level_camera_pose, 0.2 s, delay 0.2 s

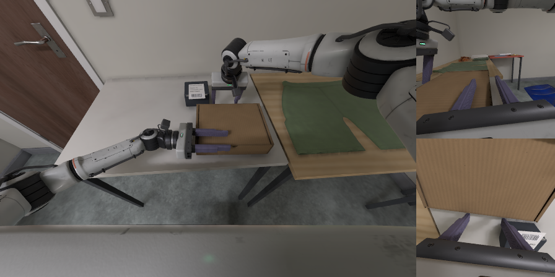R 78 426 520, 0 94 34, -100 0 -1, 92. L 62 404 281, 100 6 3, 4 -10 -99, 56. Base. Head 0 54. Camera 488, 0 81 58, 100 0 0
R519607380500594534400500499092 L516601320600506503504490401056 B500500500 E500500

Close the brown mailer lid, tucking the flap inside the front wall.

L516601320600507503504490401057 E499499
